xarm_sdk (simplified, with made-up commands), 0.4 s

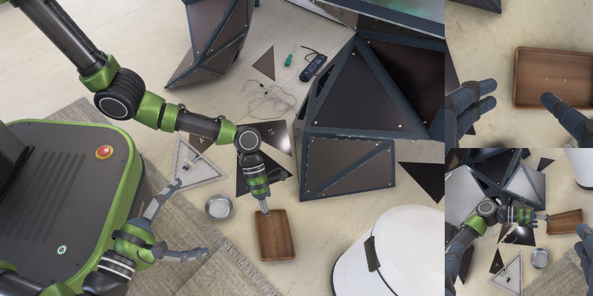R 431 -66 345, 60 67 -43, 40 -72 -57, 126, tips 0 -75 146, 12 74 147, -12 74 147. L 611 118 75, 28 -6 -96, 15 -98 10, 51, tips 0 34 145, 12 -34 147, -12 -34 147. Camera 542 -290 906, -9 59 -81, 99 11 -2
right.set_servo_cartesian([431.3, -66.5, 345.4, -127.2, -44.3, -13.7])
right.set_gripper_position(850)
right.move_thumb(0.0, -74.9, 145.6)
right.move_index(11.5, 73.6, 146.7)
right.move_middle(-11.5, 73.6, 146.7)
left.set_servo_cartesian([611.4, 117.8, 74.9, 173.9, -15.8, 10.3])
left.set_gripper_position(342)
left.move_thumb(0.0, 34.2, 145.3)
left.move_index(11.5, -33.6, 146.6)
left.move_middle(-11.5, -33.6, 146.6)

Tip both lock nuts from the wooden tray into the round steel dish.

right.set_servo_cartesian([431.3, -66.5, 345.0, -127.2, -44.3, -13.7])
left.set_servo_cartesian([608.5, 117.7, 44.0, 173.9, -15.8, 9.8])
left.set_gripper_position(136)
left.move_thumb(0.0, 12.5, 141.3)
left.move_index(11.5, -15.1, 143.6)
left.move_middle(-11.5, -15.1, 143.6)
